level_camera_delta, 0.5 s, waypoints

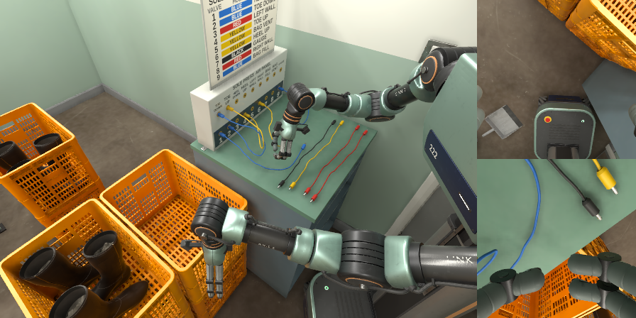R 126 710 711, -27 96 -12, 20 -7 -98, 18, tips 0 -18 130, 12 17 131, -12 17 131. L -67 737 309, 0 100 0, 6 0 100, 126, tips 0 75 145, 12 -74 147, -12 -74 147. Base. Camera 823, -1 72 69, 100 2 0

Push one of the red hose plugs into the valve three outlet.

R550500460502469501501t500500500i500500500m500500500 L501500501 B500500500
